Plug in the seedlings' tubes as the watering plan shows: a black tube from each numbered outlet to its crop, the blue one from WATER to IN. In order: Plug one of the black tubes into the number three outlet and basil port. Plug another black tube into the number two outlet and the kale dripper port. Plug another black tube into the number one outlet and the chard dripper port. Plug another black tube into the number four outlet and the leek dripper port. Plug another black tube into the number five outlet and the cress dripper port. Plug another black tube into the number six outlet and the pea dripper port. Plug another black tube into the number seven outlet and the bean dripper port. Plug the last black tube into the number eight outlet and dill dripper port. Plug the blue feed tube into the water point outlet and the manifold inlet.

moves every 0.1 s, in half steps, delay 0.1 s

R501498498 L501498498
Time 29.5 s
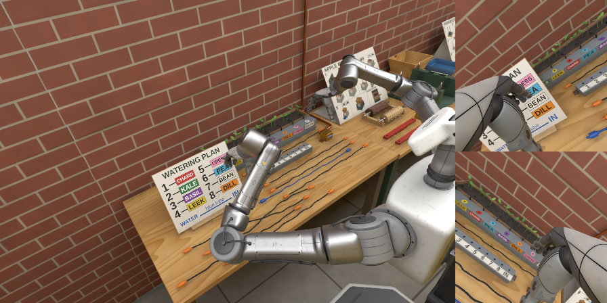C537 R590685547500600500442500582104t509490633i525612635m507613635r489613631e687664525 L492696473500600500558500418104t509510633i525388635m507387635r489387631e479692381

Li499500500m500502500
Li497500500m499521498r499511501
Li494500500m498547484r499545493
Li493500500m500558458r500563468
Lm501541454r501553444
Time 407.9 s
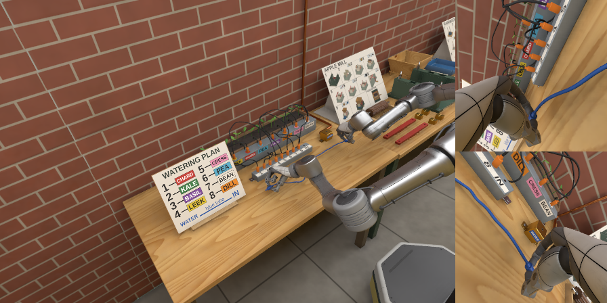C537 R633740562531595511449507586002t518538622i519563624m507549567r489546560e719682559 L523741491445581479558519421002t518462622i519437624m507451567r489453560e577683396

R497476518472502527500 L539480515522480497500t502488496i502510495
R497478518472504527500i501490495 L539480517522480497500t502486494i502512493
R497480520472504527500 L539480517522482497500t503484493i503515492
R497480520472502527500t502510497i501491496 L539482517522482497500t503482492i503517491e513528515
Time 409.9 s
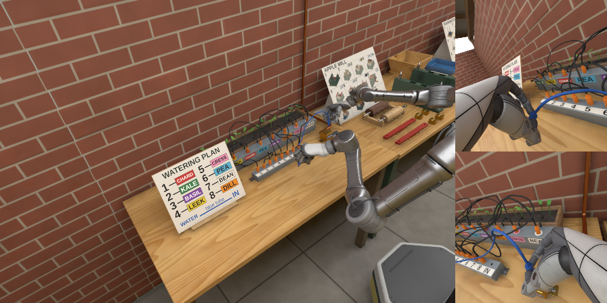C537 R616729590449564442436516575001t518538622i519563624m507549568r489546560e740693561 L561724510458589520591542504001t518461622i522437624m507451567r489453560e598714416

R499514494511502508500t503514494i502487493m500500499 L516492505508492499500t502490496
R499508494510502507500t502509496i501491496r500501500 L512494504506494499500
R501504496508500506500 L509494504504496501500t503490496i501509496
R501504498505500504500 L506496502503498500500
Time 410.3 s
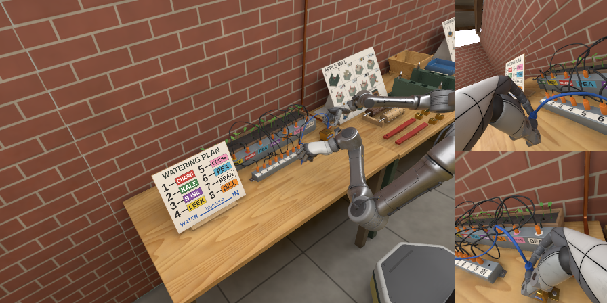C537 R616732589445565447435507576002t518538622i519563624m507549567r489547560e742697558 L563723511458588523591541511002t518462622i519437624m507451567r489453560e601716419

hold
hold
R502496497
hold
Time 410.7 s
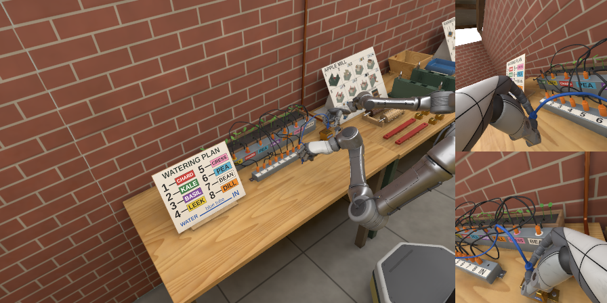C537 R616733589444565448435505576002t518538622i519563624m507549567r489547560e742697558 L564723512458588523591540512002t518462622i520437624m507451567r489453560e601716419

hold
R501500498503500500500
R498502499504500498500
R497506498502500497500
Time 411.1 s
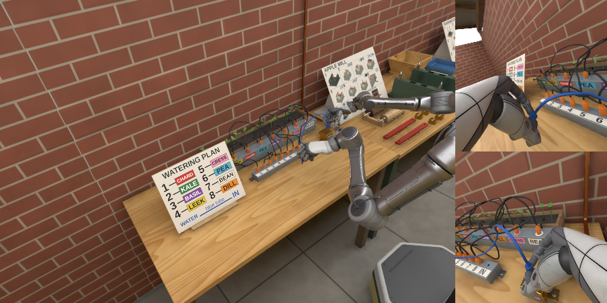C537 R616733589444565449436504576002t518538622i519563624m507549567r489547560e742697558 L564723512458588523591540512002t518462622i520437624m507451567r489453560e601716419

R497508498504500495500
R500508497
R501508498
R501508498
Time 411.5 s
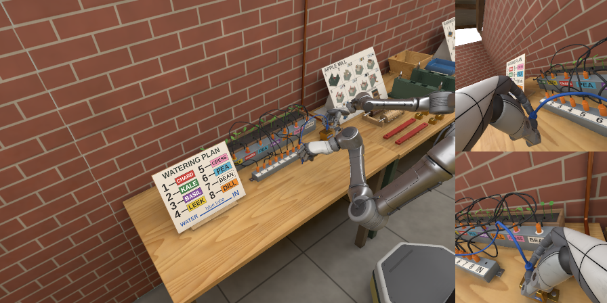C537 R615735589446568450436505576002t518538622i519563624m507549567r489547560e740698557 L564723512458588523591540512002t518462622i520437624m507451567r489453560e601716419

R501506498
R502504497
R504502498
hold
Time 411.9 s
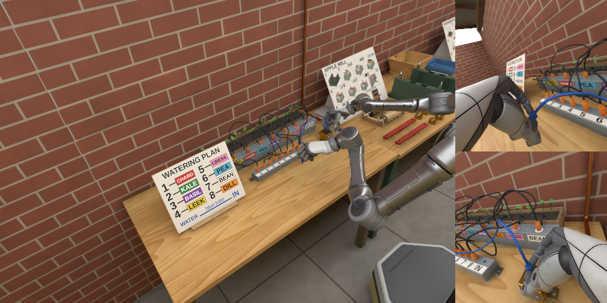C537 R615737589446568450436504576002t518538621i519563624m507549567r489547560e740698557 L564723512458588523591540512002t518462622i520437624m507451567r489453560e601716419

R501500498t502511496m500500501r500499500
R501500498t503513495i502488495
Rt503512495i502489495
Rt503510497i501492497 Lt504490496
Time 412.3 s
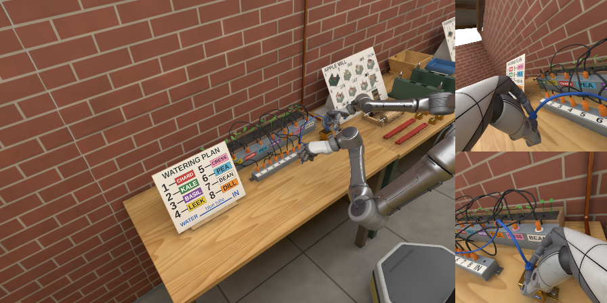C537 R615737589446568450436504576002t518538621i519563624m507549568r489546560e740698557 L564723512458588523591540512002t518462622i520437624m507451567r489453560e601716419

R501504498t503510497 Lt504490496
R502508497t503511496i501490496 Lt504490496i501509496
R502512497t503513495i502488495 Lt504490497
R502516497t503516494i502486493 L503498500t504489497
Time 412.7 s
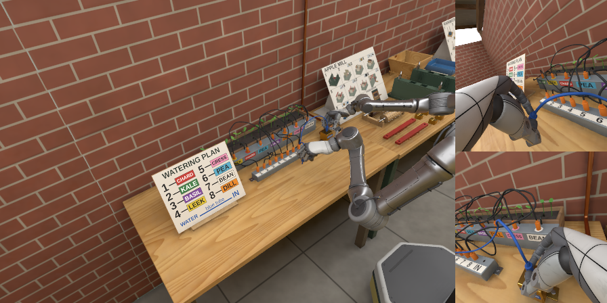C537 R615738589446568451436504576002t518538621i519563624m507549568r489546560e739698557 L564723512458588523591540512002t518462622i519437624m507451567r489453560e601716419

R502516497t504518493i503484492 Lt504489496
R502520497t504520492i504482491 Lt503489496
R502522497t504522490i504480489 Lt503490496
R502524497 Lt503490496
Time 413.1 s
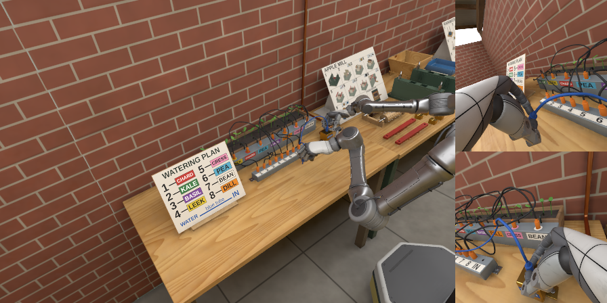C537 R615739589445568451436504576002t518538621i519563623m507549568r489546560e739699556 L564723512458588523591540512002t518462622i519437624m507451567r489453560e601716420

R501518496 Lt503490496
Lt503490496
Lt503490496
Lt503490496
Lt503489496
Lt503489496
Lt503490496
R501504496 Lt503490496
R501498496t503517493i502485493 Lt503490496
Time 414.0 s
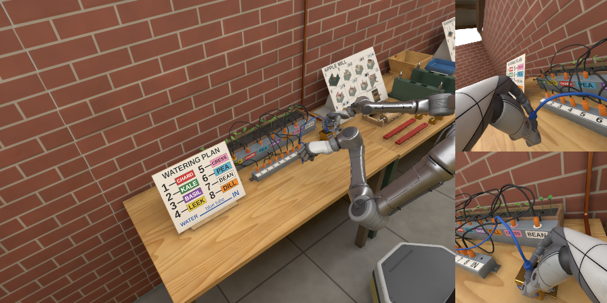C537 R615741589445568451436504577002t518538621i520563623m507549568r489546560e739699556 L564723512458588523591540512002t518462622i519437624m507451567r489453560e601716420

R501496496t501506498i500495498 Lt504489496
R501496496500500500500t500499500i501500500 Lt504489496
Ri501501500 Lt504490496
Rt500499500 Lt504490496
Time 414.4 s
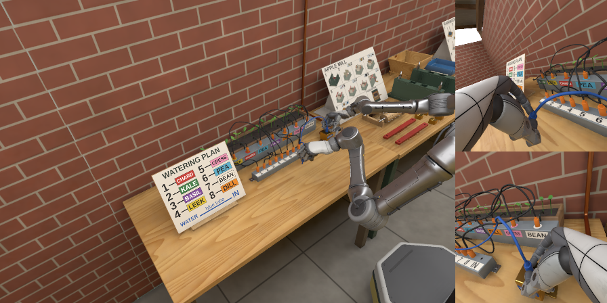C537 R615740589446568451436504576003t518537621i519563623m507549568r489546560e739699556 L564723512458588523591540511002t518462622i519437624m507451567r489453560e601716420

Rt500499500i500501500 Lt504490496
Rt499497500i499503500 Lt504489496
Rt499496500i499504500 Lt504489496
Lt504490496
Ri500503500m500499504r500498504 Lt504490496
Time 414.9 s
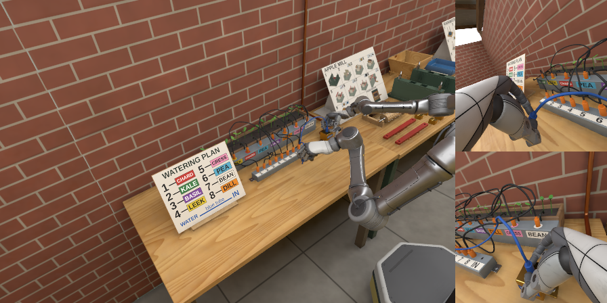C537 R615740589446568451436504576009t517533621i519568623m507549568r489546560e739699556 L564723512458588523591540512002t518462622i519437624m507451567r489453560e601716419

Ri500502500m500498508r500499506 Lt504490496
R503492500i499501500m500498508r500499506 Lt504490496
R504486501m500499507r500499506 Lt504489496
R509478502t500499501m500500505r500499505 Lt504489497
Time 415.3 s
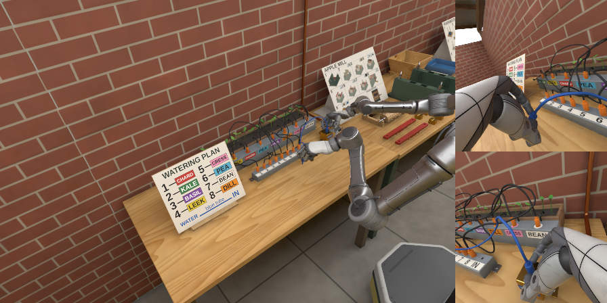C537 R615740589446568451436504576010t517532621i519570623m507547575r489545565e739699556 L564723512458588523591540512002t518462622i519437624m507451567r489453560e601716419

R512472504r500499504 Lt504490497
R520468510 Lt504490496
R531464516 Lt504490496
R544464518 Lt504490496
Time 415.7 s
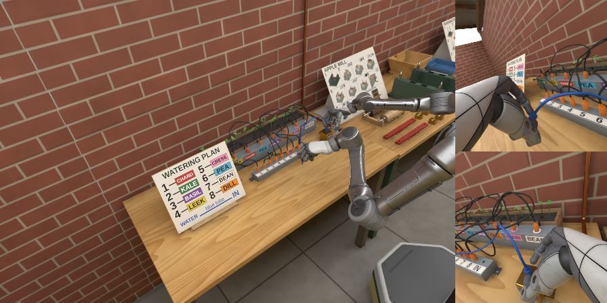C537 R618734591446568451436504577011t516531622i518570623m507547580r489543571e744697559 L564723512458588523591540512002t518462622i519437624m507451567r489453560e601716419

R555464520e549480522 Lt504490496
R564458511 Lt504490496
R569450502 Lt504490496
R570440491 Lt504490496
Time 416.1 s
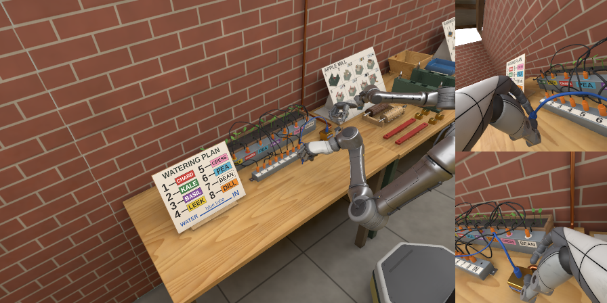C537 R630725595446568451436504577011t516531622i518570623m507547580r489543571e757694563 L564723512458588523591540511002t518462622i519437624m507451567r489453560e601716419

R569434482 Lt504490496
R561438479 Lt504490496
R551448479 Lt504490496
R535462484 Lt504490496
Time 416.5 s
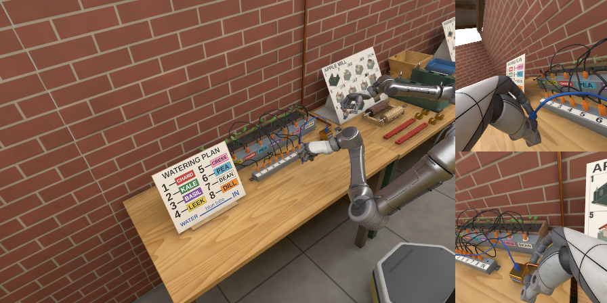C537 R643713591445568451436504577011t516531622i518570623m507547580r489543571e771691564 L564723512458588523591540512002t518462622i519437624m507451567r489453560e601716419

R523474490 Lt504490496
R512488494 Lt504490497
Lt504490497
Lt504489496
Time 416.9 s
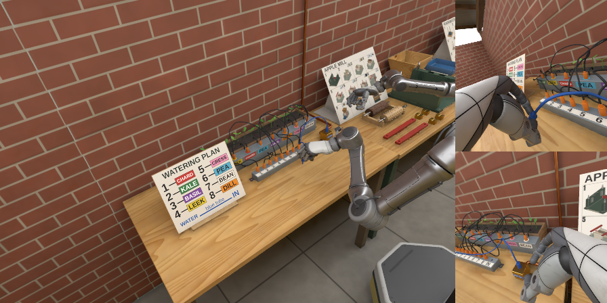C537 R648708590446568451436504577011t516531622i518570623m507547580r489543571e774689564 L564723512458588523591540511002t518462622i519437624m507451567r489453560e601716419

Lt504489496
Lt504489496
R502498497 L503500502502498501500t504490496
R505500496 L507502510t504490496
R508502496 L511506518501496498500t504489496
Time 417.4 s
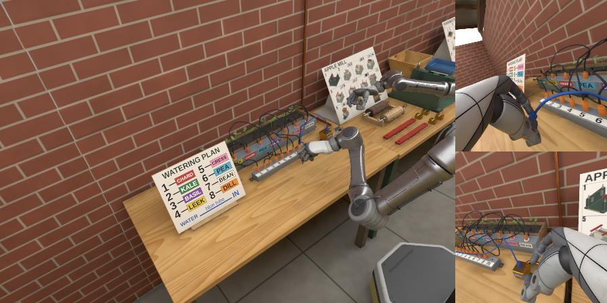C537 R648709589446568451436504576011t516531622i518570623m507547580r489543571e775689564 L565723513458588523591540513002t518462622i519437624m507451567r489453560e602717421

R508502496 L515510527502494497500t504489496e508504536
R510502497 L518514536504492498500t504490496
R511504496 L522516544504492498500t504490496
R514504495 L526520552504492498500t504490496
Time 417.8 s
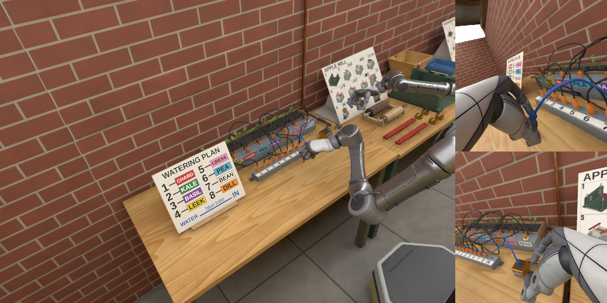C537 R650710589446568451436504577011t516531622i518570623m507547580r489543571e777690563 L568727521458588523591538518002t518462622i519437624m507451567r489453560e605718430

R515506494 L529526557505490496500t504490496
R516508492 L534532564505486496500t504487495i502511494r500500501
R519508492 L536536568505486496500t504485494i502514493e541500582
R520508493 L539538567506486495500t505483493i503516491e541496579
